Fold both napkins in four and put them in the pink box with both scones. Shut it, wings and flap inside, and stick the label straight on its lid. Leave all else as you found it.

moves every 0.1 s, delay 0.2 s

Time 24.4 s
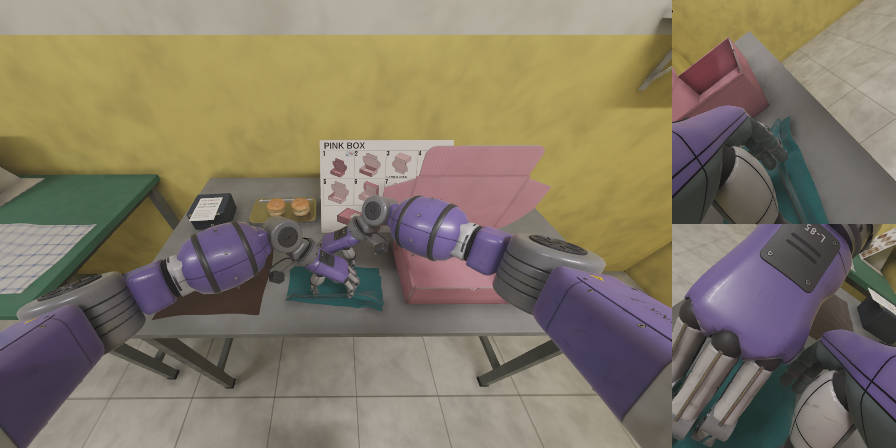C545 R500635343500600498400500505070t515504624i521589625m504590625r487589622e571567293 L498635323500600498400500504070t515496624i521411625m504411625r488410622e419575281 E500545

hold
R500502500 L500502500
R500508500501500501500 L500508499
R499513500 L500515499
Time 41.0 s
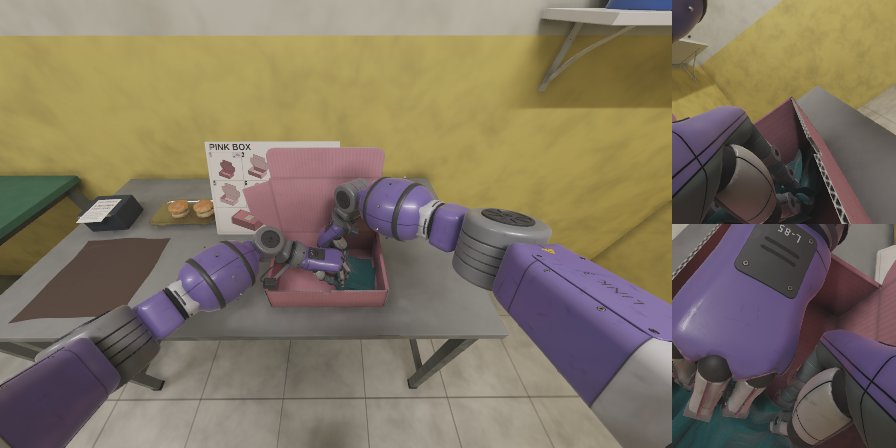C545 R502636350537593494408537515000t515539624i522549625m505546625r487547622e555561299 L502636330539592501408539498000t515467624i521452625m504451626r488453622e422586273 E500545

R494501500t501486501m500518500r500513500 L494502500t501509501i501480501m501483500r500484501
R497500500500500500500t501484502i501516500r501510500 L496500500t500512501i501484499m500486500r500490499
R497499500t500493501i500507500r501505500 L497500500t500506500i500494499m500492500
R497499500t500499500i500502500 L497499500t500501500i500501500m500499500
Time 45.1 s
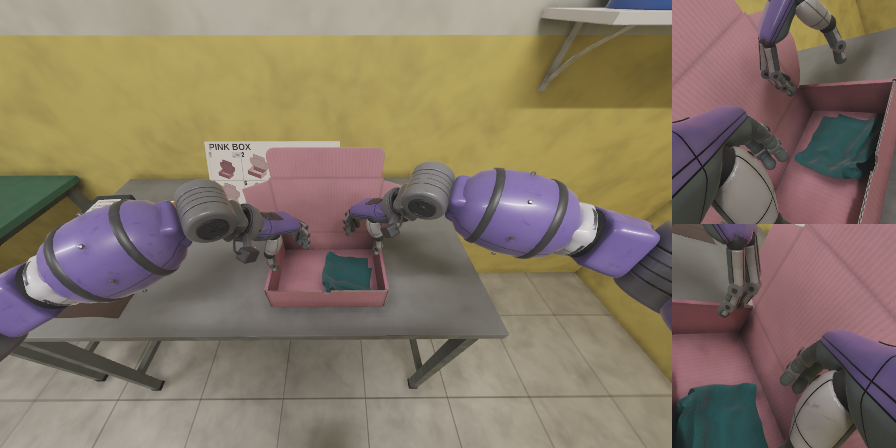C545 R516602339499600501436499577070t515504624i521589625m504589625r488590622e598553284 L474602328501600501438501421069t515495624i521411625m504411625r487410622e396564268 E500545

R509495495500519500500 L500496504500482500500
R509495495500519500500 L500495504500482500500
R509496494500518500500e500499500 L499495504500482500500
R509496494500518500500 L499495504500482501500
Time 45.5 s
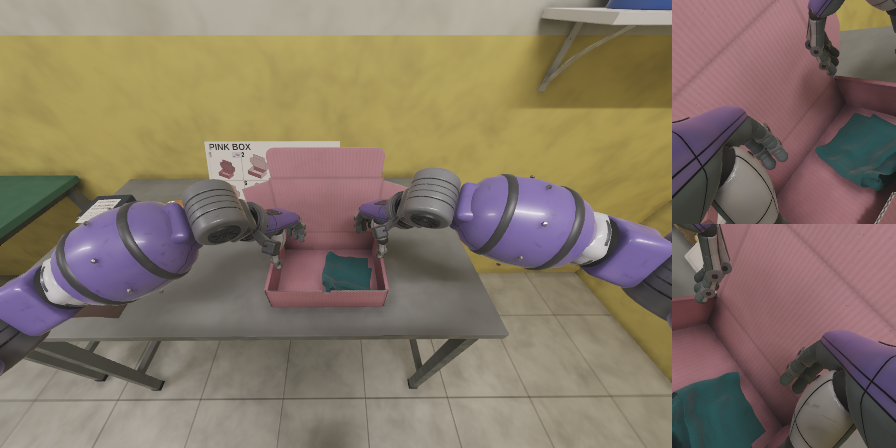C545 R520600337499600501460499592070t515504624i521589625m504589625r488590622e600554282 L474600330501600501462501407069t515495624i521411625m504411625r487410622e399567270 E500545

R509495494500518500500 L499495504500482501500e512501510
R509495494500519500500 L500495504500482500500e513501511
R508495495500517499500 L500496504500483500500
R504498496499510499500 L500498502500490500500
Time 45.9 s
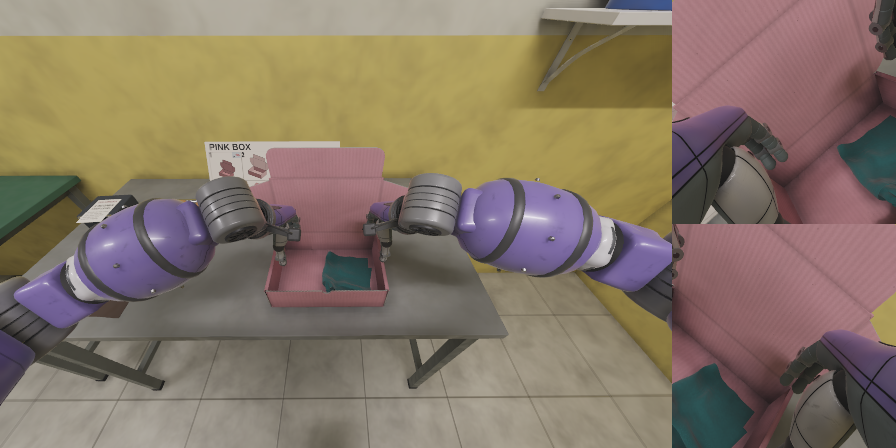C545 R524598334499600501486499599070t515504624i521589625m504589625r488590622e600554282 L474598332500600501489501401069t515495624i521411625m504411625r487410622e403569274 E500545

R501499499 L500498501500497500500
R500500500500501500500
hold
hold
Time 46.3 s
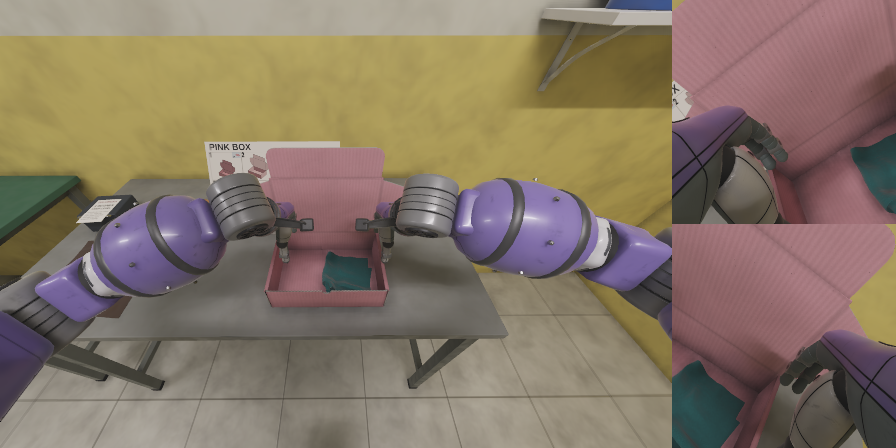C545 R526597333500600501499499600070t515504624i521589625m504589625r488590622e598555283 L474597333501600501501501400069t515495624i521411625m504411625r487410622e407570277 E500545

hold
hold
L499501500
hold
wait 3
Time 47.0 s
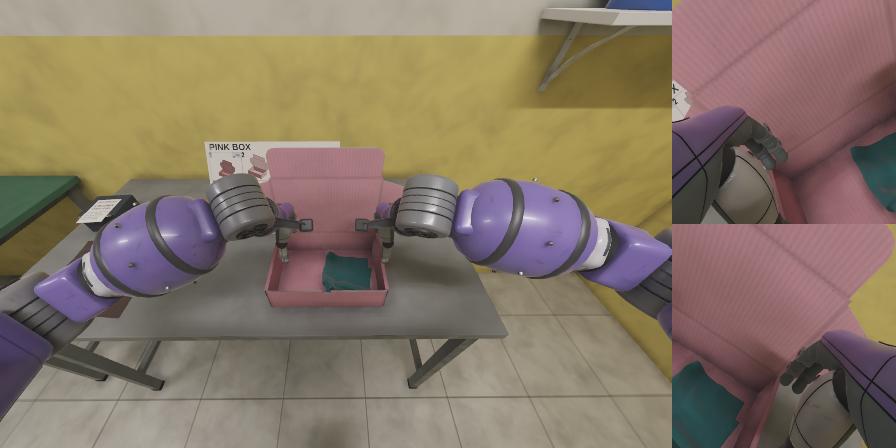C545 R526597333500600501500499600070t515504624i521589625m504589625r488590622e598555283 L473597333501600501501501400069t515495624i521411625m504411625r487410622e407570277 E500545

B500501500
B500504500
B500506500
B500509500
B500511500
B500512500
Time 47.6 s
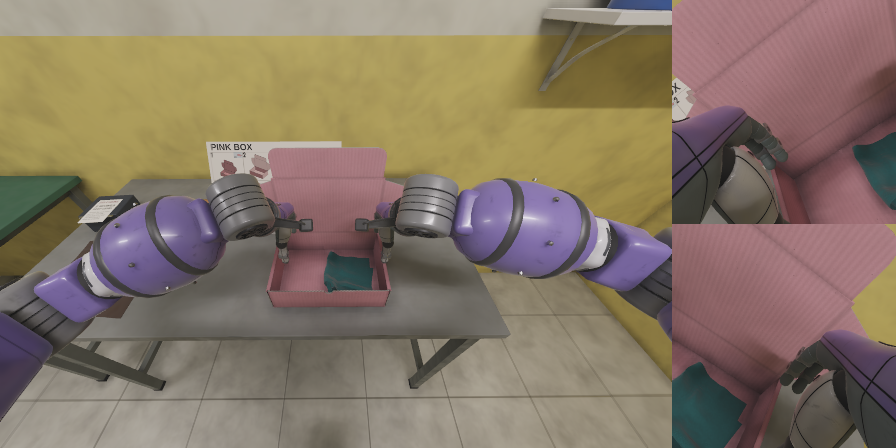C545 R526597333500600501500499600070t515504624i521589625m504589625r488590622e599555283 L473597333500600501501501400069t515495624i521411625m504411625r487410622e407570277 E500545

B500514500
B500516500
B500518500
B500520500
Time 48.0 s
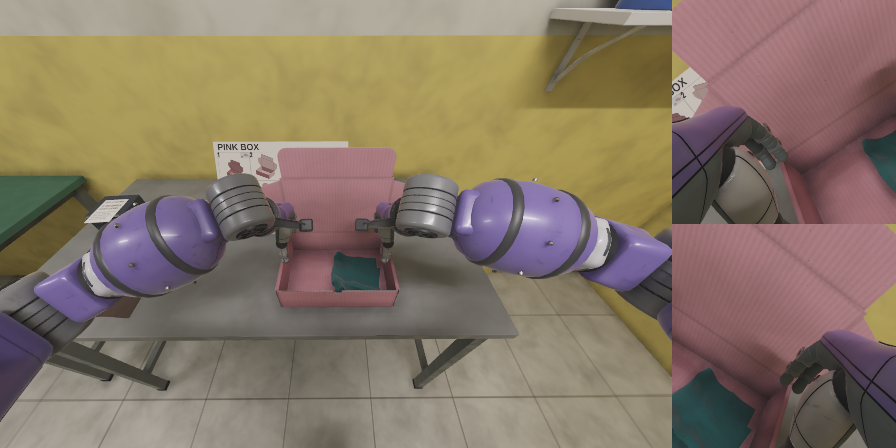C545 R526597333500600501500499600070t515504624i521589625m504589625r488590622e599555283 L473597333500600501501501400069t515495624i521411625m504411625r487410622e407570277 E500545

B500523500
B500524500
B500526500
B500527500
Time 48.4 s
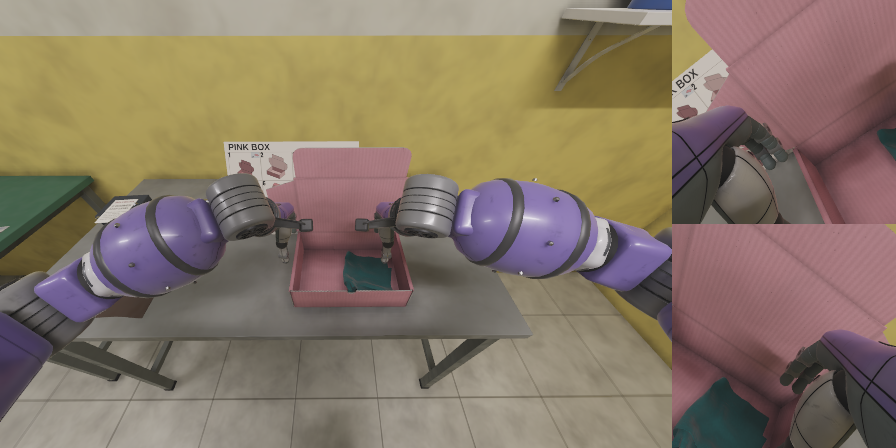C545 R526597333500600501500499600070t515504624i521589625m504589625r488590622e599555283 L473597333500600501501501400069t515495624i521411625m504411625r487410622e408570277 E500545

B500528500
B500530500
B500532500
B500533500
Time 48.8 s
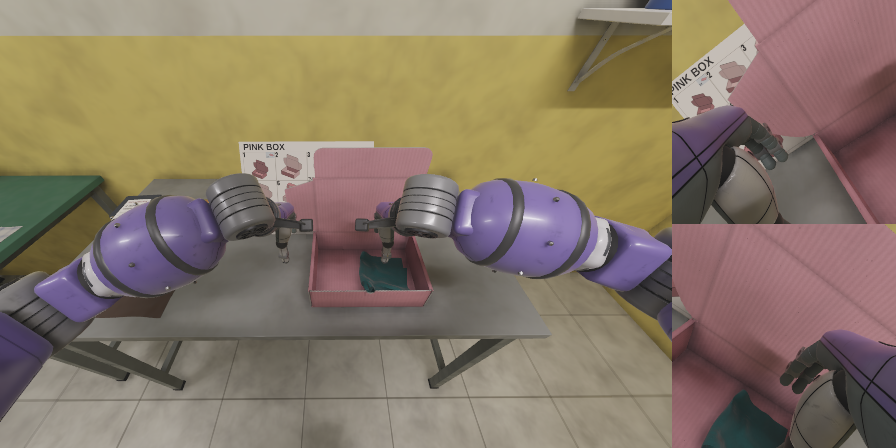C545 R526597333500600501500499600070t515504624i521589625m504589625r488590622e600555283 L473597333501600501501501400069t515495624i521411625m504411625r487410622e408570277 E500545

B500534500
B500535500
B500536500
B500538500
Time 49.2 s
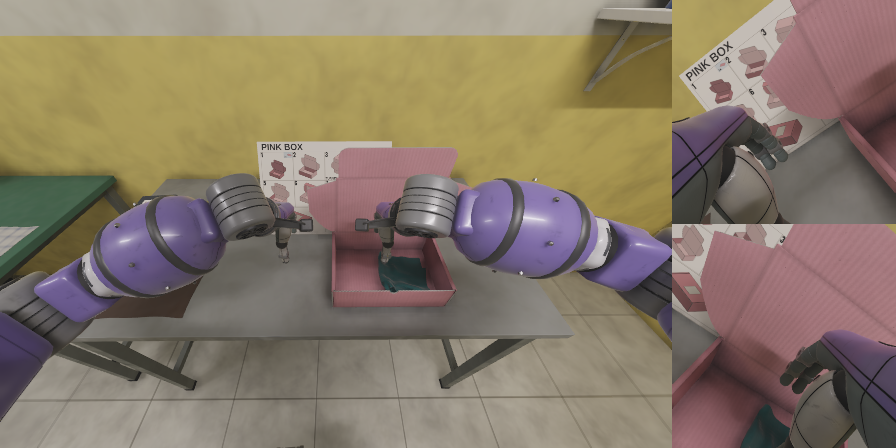C545 R526597333500600501500499600070t515504624i521589625m504589625r488590622e600555283 L473597333501600501501501400069t515495624i521411625m504411625r487410622e408570277 E500545

B500539500
B500539500
B499540500
B499540500
